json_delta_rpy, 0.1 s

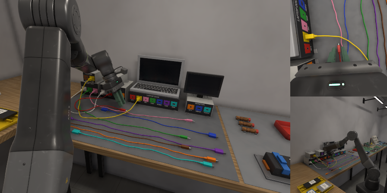R 567 220 44, 11 -42 -90, -97 -25 0, 18. Base. Camera 27 -227 392, 79 46 -40, 53 -85 6

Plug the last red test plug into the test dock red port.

{"arm": {"position": {"x": -0.3, "y": -0.7, "z": -7.6}}}
